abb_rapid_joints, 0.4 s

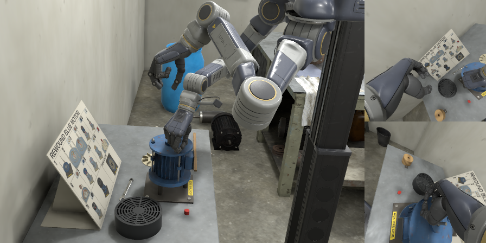R joints 33 35 -94 91 35 -52 0, 394 53 192, -1 -1 -100, 49 87 -1, 1, tips 16 35 107, 19 56 109, 7 45 63, -10 43 56, -22 42 51. L joints 54 74 -70 123 56 -92 48, 444 165 472, 2 1 -100, -98 17 -2, 26, tips 15 -27 124, 24 -67 125, 7 -67 125, -10 -40 66, -21 -39 59. Torso joints 818. Base. Camera 406 1308 898, -1 -90 -43, -100 -2 5
T_ROB_R: MoveAbsJ [32.8,34.9,-93.9,90.8,34.9,-51.9,0.1], vmax, fine, tool0;
T_ROB_R: g_MoveTo 0.6;
T_ROB_R: Set_thumb [16.5,34.8,107.1];
T_ROB_R: Set_index [18.9,55.8,109.2];
T_ROB_R: Set_middle [6.9,45.0,63.2];
T_ROB_R: Set_ring [-9.7,42.8,56.2];
T_ROB_R: Set_little [-22.1,41.6,50.7];
T_ROB_L: MoveAbsJ [53.8,73.8,-69.9,123.3,55.5,-91.7,48.1], vmax, fine, tool0;
T_ROB_L: g_MoveTo 25.8;
T_ROB_L: Set_thumb [15.4,-26.6,124.0];
T_ROB_L: Set_index [23.8,-67.2,125.4];
T_ROB_L: Set_middle [6.5,-67.5,125.4];
T_ROB_L: Set_ring [-9.7,-40.4,65.7];
T_ROB_L: Set_little [-21.1,-39.3,59.3];
Set_torso [817.8];
Set_base [0.0,0.0,0.0];

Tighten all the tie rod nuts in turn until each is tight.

T_ROB_R: MoveAbsJ [33.0,34.8,-94.0,91.0,34.6,-52.0,0.3], vmax, fine, tool0;
T_ROB_R: g_MoveTo 3.4;
T_ROB_R: Set_thumb [16.1,31.8,107.3];
T_ROB_R: Set_index [18.6,58.2,109.3];
T_ROB_R: Set_middle [6.9,45.0,64.0];
T_ROB_R: Set_ring [-9.8,43.1,56.9];
T_ROB_R: Set_little [-21.9,41.7,50.6];
T_ROB_L: MoveAbsJ [53.8,73.8,-69.9,123.3,55.5,-91.7,48.2], vmax, fine, tool0;
T_ROB_L: g_MoveTo 26.3;
T_ROB_L: Set_index [23.9,-67.2,124.9];
T_ROB_L: Set_middle [6.6,-67.4,125.3];
T_ROB_L: Set_ring [-9.8,-40.4,65.8];
T_ROB_L: Set_little [-20.8,-39.3,59.3];
Set_base [-0.2,-0.1,0.0];
